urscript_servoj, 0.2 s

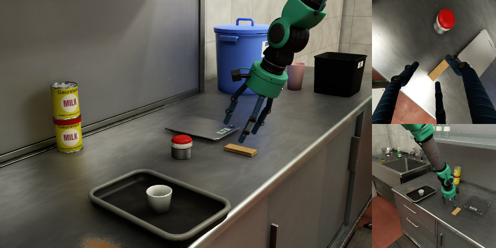R joints -42 18 42 87 19 10 65, 597 528 89, 26 30 -92, 61 69 40, 85. Torso joints 157. Camera -496 857 482, 94 -15 -31, -16 -99 -1
servoj([-0.7283, 0.3089, 0.7404, 1.5240, 0.3370, 0.1707, 1.1324])
rq_move(85)
set_torso([0.157])

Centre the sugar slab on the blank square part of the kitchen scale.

servoj([-0.6842, 0.3066, 0.7478, 1.5197, 0.3359, 0.1620, 1.1190])
